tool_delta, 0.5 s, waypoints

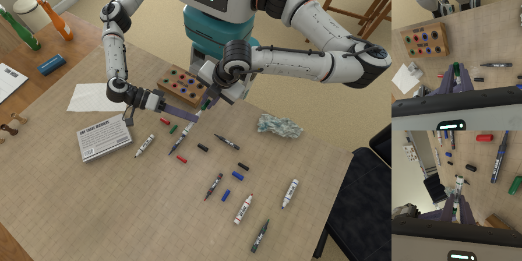R -49 618 342, 87 47 -16, -33 80 50, 16. L 0 598 391, -27 95 16, 79 32 -53, 16. Camera 1598, -6 90 43, 100 7 0

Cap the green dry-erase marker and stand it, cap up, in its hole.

R484500505500500500484 L483499504500500500484
